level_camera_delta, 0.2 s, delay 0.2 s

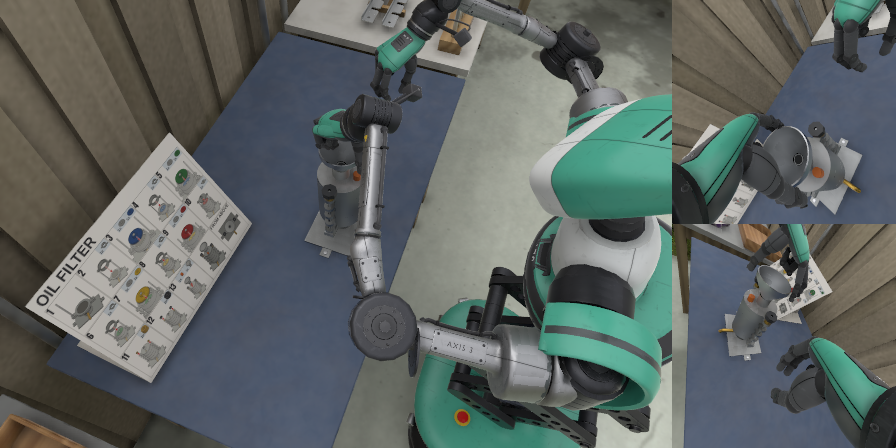R 127 788 833, 0 100 -1, -89 0 -46, 26, tips 15 26 125, 23 67 125, 6 68 126, -10 40 66, -21 39 59. L 9 770 643, 0 100 -2, 62 -1 -78, 96, tips 15 12 122, 24 -107 123, 6 -109 125, -10 -41 60, -22 -40 54. Base. Camera 1810, 0 85 52, 100 1 0

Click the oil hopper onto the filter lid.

R500500500500500500499t500500500i500500500m500500500r500500499l501500500 L500428500500500500499t500500501i500500501m500501501r500502504l501501504 B500500500
